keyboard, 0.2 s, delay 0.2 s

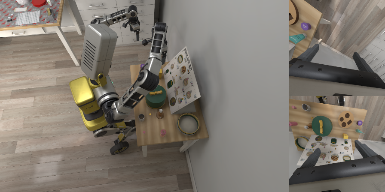R 77 820 701, 0 100 0, -44 0 90, 110. L -88 992 1072, 0 100 0, -44 0 90, 110. Base. Camera 1200, -1 89 46, 100 1 0

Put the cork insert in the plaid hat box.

R> a12 f34 w8 e16 x49
